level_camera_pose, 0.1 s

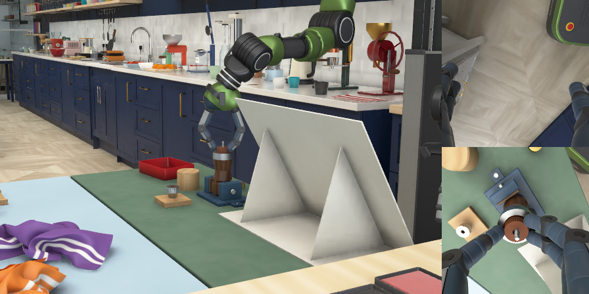R 5 266 1471, 0 100 0, 100 0 -2, 23, tips 0 -22 145, 12 18 146, -12 20 147. L 495 355 1227, 0 100 0, 62 0 79, 126, tips 0 75 145, 12 -74 147, -12 -74 147. Base. Camera 1204, 0 18 98, 100 0 0
R501567618500600500600500498023t500500500i500500500m500500500 L624589557500600500562500579126t500500500i500500500m500500500 B500500500

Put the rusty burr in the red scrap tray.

R501566618500600500600500498007t500510497i500495498m500493498
